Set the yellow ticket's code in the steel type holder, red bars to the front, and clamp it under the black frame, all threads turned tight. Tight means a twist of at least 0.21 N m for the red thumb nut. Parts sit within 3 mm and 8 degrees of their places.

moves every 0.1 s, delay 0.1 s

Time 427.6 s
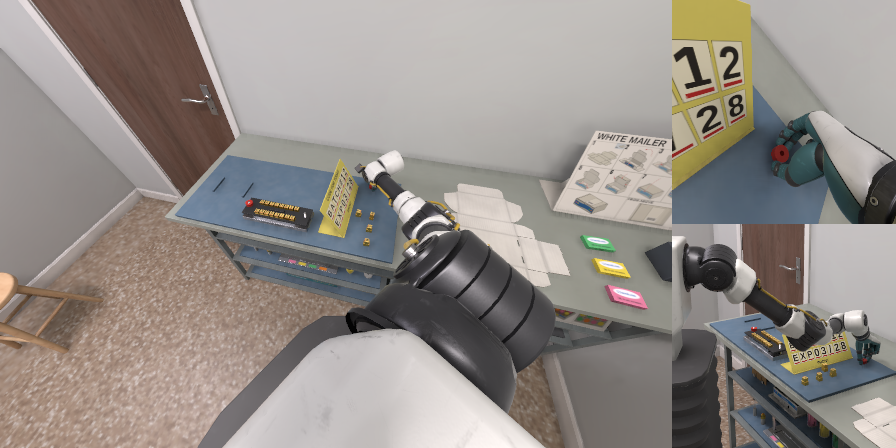C553 R539661428500600500490500600021t515529624i524566625m506565625r490540565l479539559e553598324 E454553

R499493498t500510498i499495499r500500497l501500497
R498487497500499500500m500495499r500500497
R493477494500494500500r500500497l500500498
R487468490500488500500m500495498r500500497l500500498
R478456483500479500500t501511497i499494498l500500498
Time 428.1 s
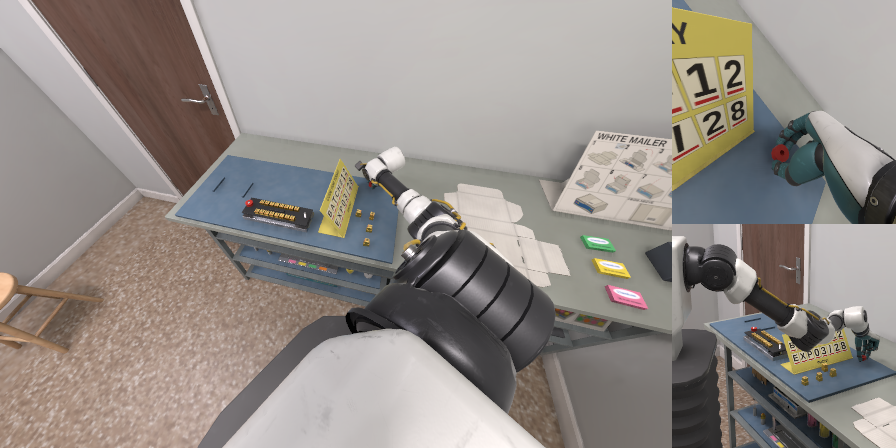C553 R537656427500600500486500599021t515530624i524566625m506565626r490540561l479539555e556597324 E454553

R469448477500471500500t501512496i499493498m499494497r500501497l500501498
R461444471500463500500t501514496m499493498l500501498
R455444467500459500500
R452449466499457501500r499501499l500501499
R451456466499456501500l500501499
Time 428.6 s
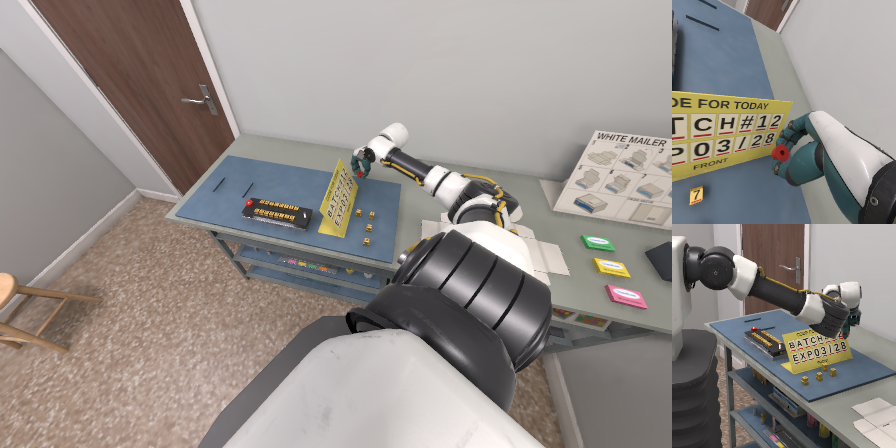C553 R521633415501600501437500578020t515530624i524565625m506564625r491541557l479540552e573581325 E454553

R452467467499456501500
R453477467500456500500r500501499l500501499
R452487467499456501500
R452494467499456501500
R451503466499455501500
